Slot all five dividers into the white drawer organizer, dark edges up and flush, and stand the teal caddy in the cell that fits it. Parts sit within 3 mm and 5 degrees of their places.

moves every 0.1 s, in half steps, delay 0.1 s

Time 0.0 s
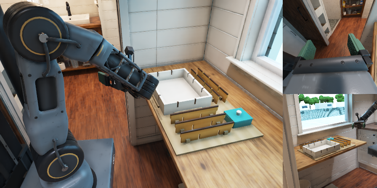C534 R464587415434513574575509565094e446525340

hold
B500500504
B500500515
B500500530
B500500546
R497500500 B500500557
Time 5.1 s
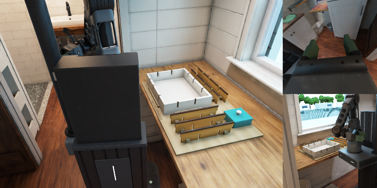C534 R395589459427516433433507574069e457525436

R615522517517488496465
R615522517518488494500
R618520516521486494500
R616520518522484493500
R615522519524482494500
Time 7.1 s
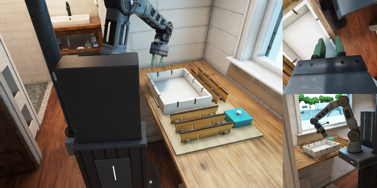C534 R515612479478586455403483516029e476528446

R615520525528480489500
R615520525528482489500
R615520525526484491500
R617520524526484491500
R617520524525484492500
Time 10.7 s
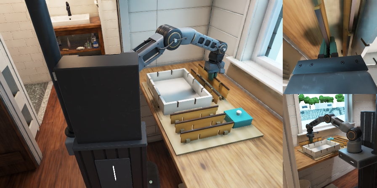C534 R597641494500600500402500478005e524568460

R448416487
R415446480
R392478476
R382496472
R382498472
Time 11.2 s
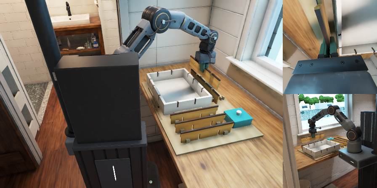C534 R577627490501600500402501478005e510547454

R386504473
R396510477
R423518482
R454522489
R480516496
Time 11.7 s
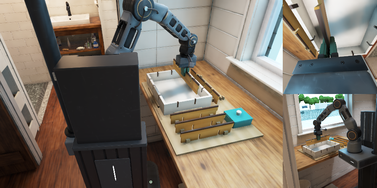C534 R552629484501600500402501478005e493533448

hold
hold
hold
R501512498496502499500
R501524498494502498500
R500530500494500498500
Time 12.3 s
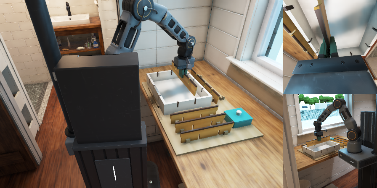C534 R551632484500600499402500478005e492533448

R500530500
R498526499
R500522500
R500516500
R500512500
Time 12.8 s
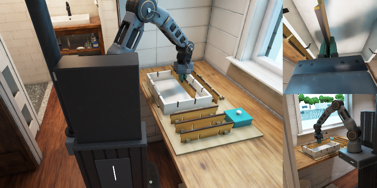C534 R551639484502600496402501478005e495535450

R499506502
R499506504502500501500
R499506504502500501500
R502506501503500500500
R500508500503500500500
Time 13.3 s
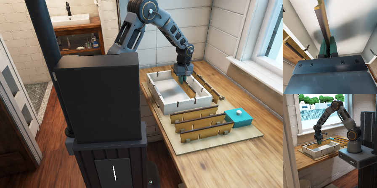C534 R551641484501600497402500478005e497536451

R500512500504502501500
R500520500
R501524498
R501526498
R501522498
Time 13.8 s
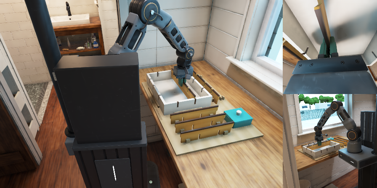C534 R551646484500600500402500478005e499538452

R498518499
R500510500
R500504500
hold
hold
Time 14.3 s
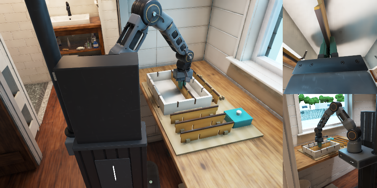C534 R551649484501600500402500478005e500539453

R500502500500500500521
R500500500
hold
hold
hold
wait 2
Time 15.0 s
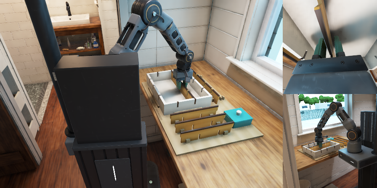C534 R551649484500600500402500478026e500539453

hold
R500484500500500500503
R500466500
R504442501
R513428503
R546434511
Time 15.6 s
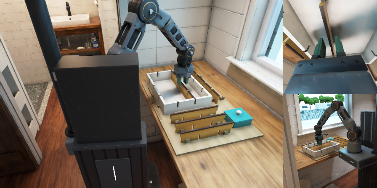C534 R551640484501600500402501478029e497536451

R579452518
R600478525
R605496524
R598508524
R588516520
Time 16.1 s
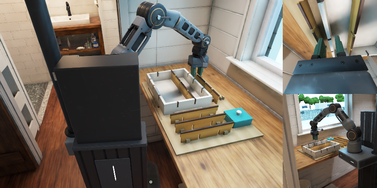C534 R573632489500600500402500478029e505542453

R559524514
R530528508
R510518503
R504506501
hold
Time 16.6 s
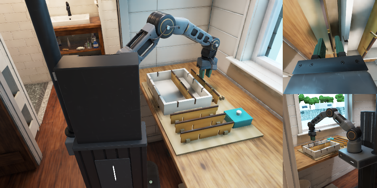C534 R584636491500600500402500479029e515553456

R500502500
hold
hold
R499516502
R499532502
R499550502
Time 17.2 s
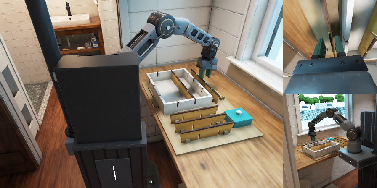C534 R585638491501600500402501479029e516553457

R500556500500500500470
R500552500
R500536500
R500518500
hold
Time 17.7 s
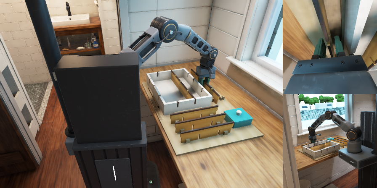C534 R585650492500600500402500479023e519559458

hold
R500500500
hold
hold
R500482500
R500462500
